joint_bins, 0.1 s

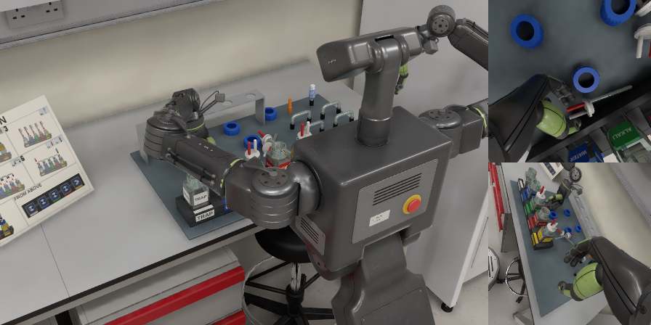R joints 84 93 -47 127 118 -81 -5, 310 -302 283, 0 1 -100, 69 72 1, 36, tips 15 22 124, 24 72 125, 6 73 125, -10 40 66, -21 39 60. L joints 91 22 -109 60 116 -82 37, 494 117 46, -79 -14 -60, -61 6 79, 33, tips 15 -23 124, 23 -70 125, 6 -70 125, -10 -40 67, -21 -39 59. Torso joints 459. Base. Camera -669 663 1038, 70 -38 -60, -49 -87 -2

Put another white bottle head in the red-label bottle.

128 128 128 128 128 128 128 96 128 128 128 128 128 128 128 128 128 128 128 128 128 128 128 127 129 128 131 127 130 130 87 128 128 128 128 128 128 128 128 128 128 128 128 128 128 128 128 128 128 128
